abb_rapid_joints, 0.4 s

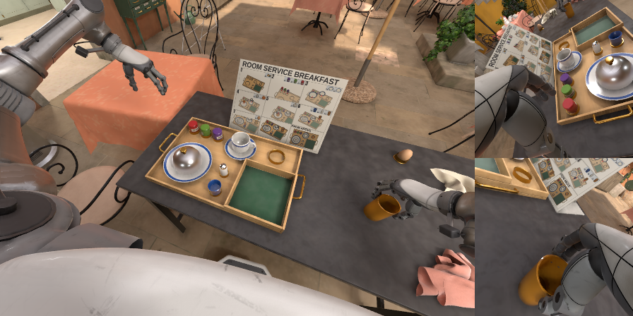R joints 8 93 -46 131 43 -25 31, 453 -390 895, 0 0 -100, 83 56 0, 55, tips 12 13 134, 26 84 135, 6 84 135, -11 44 65. L joints 50 72 -33 74 115 -89 -69, 629 491 1052, 0 0 -100, -16 99 0, 95, tips 10 5 134, 26 -106 136, 6 -107 135, -11 -44 71. Torso joints 770. Base. Head 14 54. Camera 125 18 1459, 56 14 -81, 25 -97 0
T_ROB_R: MoveAbsJ [7.5,92.9,-45.8,130.7,43.3,-24.9,31.5], vmax, fine, tool0;
T_ROB_R: g_MoveTo 55.4;
T_ROB_R: Set_thumb [12.4,12.5,133.7];
T_ROB_R: Set_index [26.1,84.1,135.3];
T_ROB_R: Set_middle [6.4,84.1,135.1];
T_ROB_R: Set_ring [-10.7,44.1,64.7];
T_ROB_L: MoveAbsJ [50.1,72.1,-33.1,73.9,114.9,-89.3,-68.9], vmax, fine, tool0;
T_ROB_L: g_MoveTo 95.1;
T_ROB_L: Set_thumb [9.5,4.8,134.0];
T_ROB_L: Set_index [25.6,-106.5,135.5];
T_ROB_L: Set_middle [6.4,-106.7,135.4];
T_ROB_L: Set_ring [-10.6,-43.8,70.9];
Set_torso [770.3];
Set_base [0.0,0.0,0.0];
Set_head [14.4,54.4];

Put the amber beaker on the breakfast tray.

T_ROB_R: MoveAbsJ [8.5,95.2,-45.2,132.4,45.3,-24.9,31.9], vmax, fine, tool0;
T_ROB_R: g_MoveTo 40.7;
T_ROB_R: Set_thumb [13.4,39.6,129.9];
T_ROB_R: Set_index [24.8,70.6,133.3];
T_ROB_R: Set_middle [6.0,70.7,131.9];
T_ROB_R: Set_ring [-10.7,45.7,60.7];
T_ROB_L: Set_thumb [9.2,4.7,134.0];
T_ROB_L: Set_index [25.3,-107.3,135.5];
T_ROB_L: Set_middle [6.4,-106.5,135.4];
T_ROB_L: Set_ring [-10.6,-43.8,71.0];
Set_base [-0.1,0.2,0.0];
